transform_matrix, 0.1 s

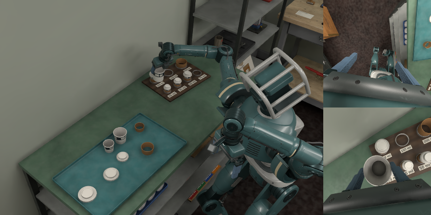R 192 -722 171, 5 -42 -90, -99 -10 0, 72. L 377 176 428, 0 0 -100, 0 -100 0, 110. Base. Camera 955 790 1422, -34 -65 -67, -90 44 2
right matrix: 0.091 -0.995 0.047 0.192 -0.899 -0.103 -0.425 -0.722 0.428 -0.004 -0.904 0.171; gripper: 0.072
left matrix: 1.000 0.000 0.001 0.377 0.000 -1.000 0.000 0.176 0.001 0.000 -1.000 0.428; gripper: 0.110
base: 0.000 0.000 0.000

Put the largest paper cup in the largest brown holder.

right matrix: -0.003 -1.000 0.003 0.146 -0.904 0.002 -0.428 -0.754 0.428 -0.004 -0.904 0.171; gripper: 0.071
base: 0.000 0.000 -0.001
